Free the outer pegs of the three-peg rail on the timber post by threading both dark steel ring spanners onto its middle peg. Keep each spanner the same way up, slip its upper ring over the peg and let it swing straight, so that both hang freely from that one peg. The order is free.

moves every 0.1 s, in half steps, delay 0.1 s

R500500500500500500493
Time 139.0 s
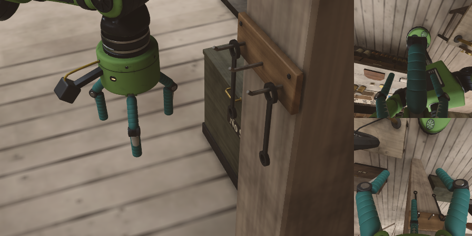C539 R478627397500600500410500543102e421587434 L377627491500600500590500457102e311593500

R506508513497494492500
R517520536494484483493
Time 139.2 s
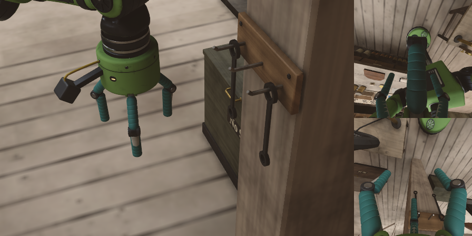C539 R478627397500600500410500543095e421587434 L377627491500600500590500457102e311593500

R523528558491474473500
R526530567490470469496
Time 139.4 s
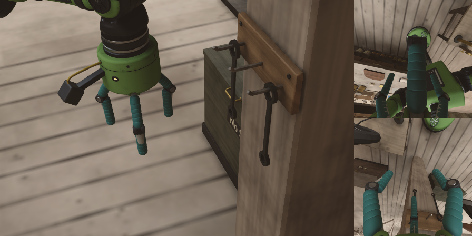C539 R480630400507600498407507537090e419587437 L377627490500600500590500457102e311593500

R526530567490470469500
R528532565490472469495e448512549
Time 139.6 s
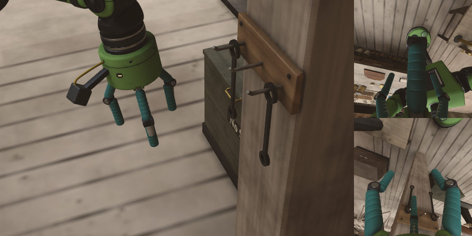C539 R482632407517598496406518528087e414588443 L377627491500600500590500457102e311593500

R528532563490472469500
R528532563490470469496
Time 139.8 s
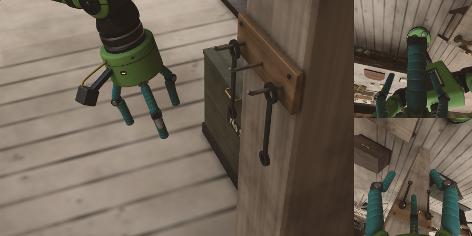C539 R485636413527596495406528518082e410589448 L377627491500600500590500457102e311593500

R528530563490470469500
R528530565490470469500
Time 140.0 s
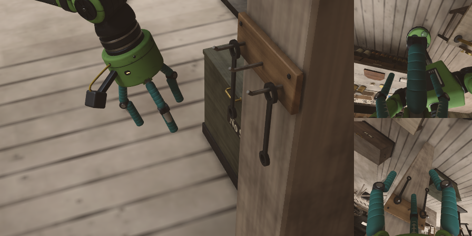C539 R488639418537593495408538508078e405591452 L377627491500600500590500457102e311593500

R520524552493478477500e472524536
R511514527496488486500e497538543
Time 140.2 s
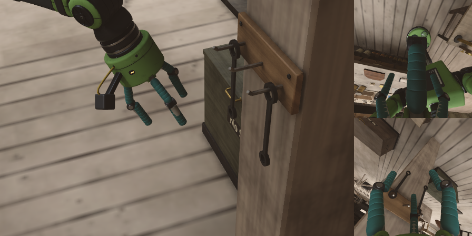C539 R490641424547588496412547498078e401592455 L377627491500600500590500457102e311593500

Re520550548
Re532560548
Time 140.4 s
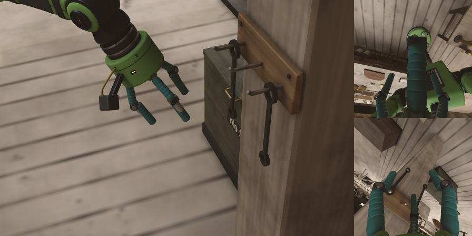C539 R491642427550587496413550495078e400596459 L377627491500600500590500457102e311593500

Re540566546
Re543570541
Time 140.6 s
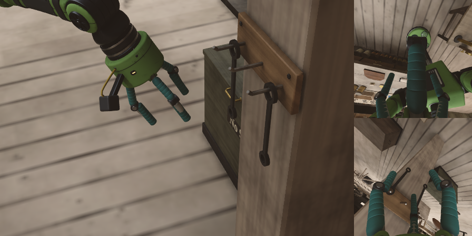C539 R491642426550587496413550495078e402601464 L377627491500600500590500457102e311593500

R500500502e547572537
Re550574530
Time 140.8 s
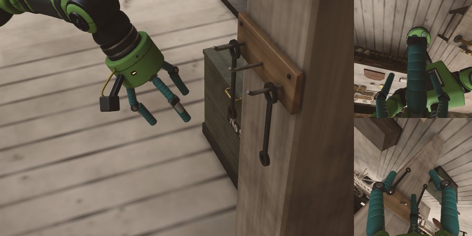C539 R491642426550587496413550495078e406607468 L377627491500600500590500457102e311593500

Re553576524
Re558578515
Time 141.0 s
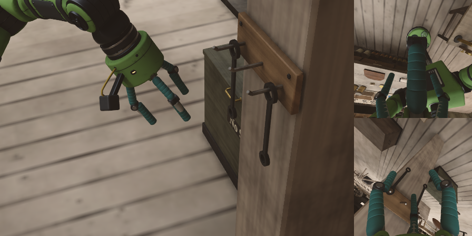C539 R491642427550587496413550495078e411614471 L377627491500600500590500457102e311593500

R505504505500496498495e548574512
R513514527496488486500e514566518
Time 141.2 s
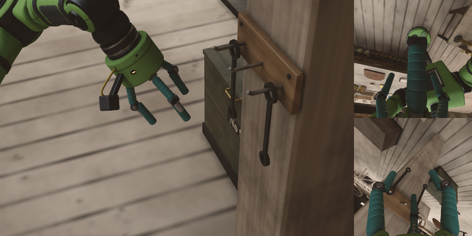C539 R491642427550586496413550495077e416621472 L377627491500600500590500457102e311593500

R520524550493478477494e479562529
R524530566490472471500
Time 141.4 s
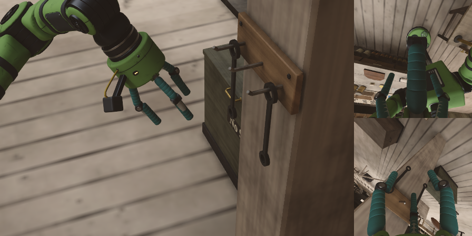C539 R493644431556583498418556488068e417631475 L377627491500600500590500457102e311593500

R524530568488470469496
R526530567490470469500
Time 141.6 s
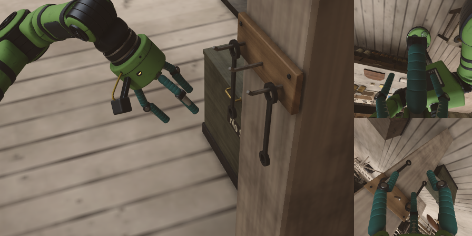C539 R495647435562578500423561481066e415633477 L377627491500600500590500457102e311593500

R526530565490472469496e470582520
R528532563490472469500e483600512 Le500498498
